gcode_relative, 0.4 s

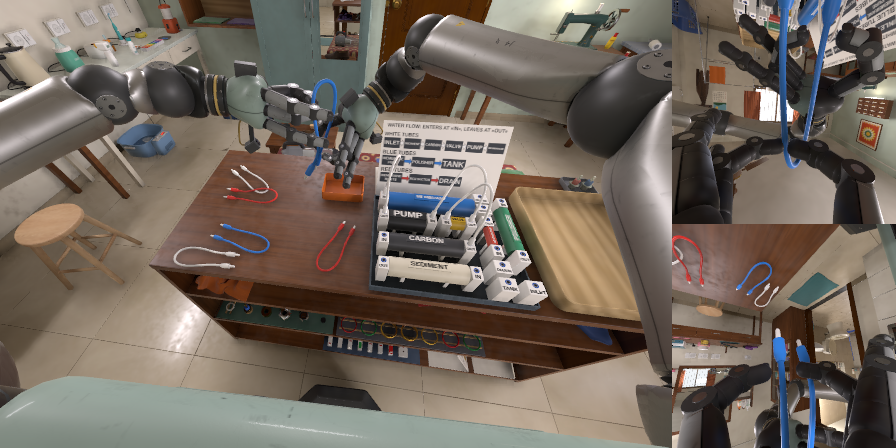R 587 90 1154, -41 70 -58, -84 -53 -5, 24, tips 0 -22 129, 23 96 134, 0 20 130, -23 101 130. L 563 83 1267, 22 -96 -17, 97 23 -1, 2, tips 0 12 130, 23 -77 145, 0 -7 131, -23 -78 145. Base. Head 6 50. Camera 132 9 1474, 63 6 -77, 10 -100 0

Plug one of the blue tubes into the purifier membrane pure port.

T1 G91 G1 X-0.4 Y0.9 Z0.3 A0.0 B0.0 C0.0 S20.3
T1 M100 (thumb) 0.0 3.8 0.7
T1 M100 (index) 0.0 1.9 -1.0
T1 M100 (middle) 0.0 -3.5 -0.3
T2 G91 G1 X0.0 Y0.0 Z0.0 A0.0 B0.0 C0.0 S0.0
